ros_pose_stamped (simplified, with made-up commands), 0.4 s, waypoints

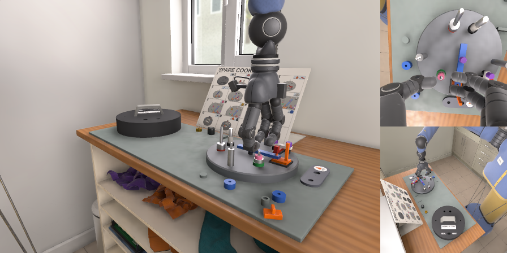R 751 -301 77, 3 1 -100, 93 37 3, 28, tips 0 -26 159, 15 24 160, -15 24 160. Base. Camera 362 -702 278, 43 86 -27, 89 -45 -1
pose: {position: {x: 0.7510, y: -0.3007, z: 0.0769}, orientation: {x: 0.560, y: 0.828, z: 0.014, w: 0.010}}
gripper: {position: 0.0278}
thumb: {thumb_x: 0.0000, thumb_y: -0.0259, thumb_z: 0.1590}
index: {index_x: 0.0152, index_y: 0.0244, index_z: 0.1599}
middle: {middle_x: -0.0152, middle_y: 0.0244, middle_z: 0.1601}
base: {forward: 0.0000, left: 0.0000, turn_left: 0.000}

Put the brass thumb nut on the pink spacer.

pose: {position: {x: 0.7599, y: -0.2181, z: 0.0929}, orientation: {x: 0.190, y: 0.982, z: 0.013, w: 0.006}}
gripper: {position: 0.0279}
thumb: {thumb_x: 0.0000, thumb_y: -0.0267, thumb_z: 0.1590}
index: {index_x: 0.0152, index_y: 0.0247, index_z: 0.1607}
middle: {middle_x: -0.0152, middle_y: 0.0238, middle_z: 0.1600}
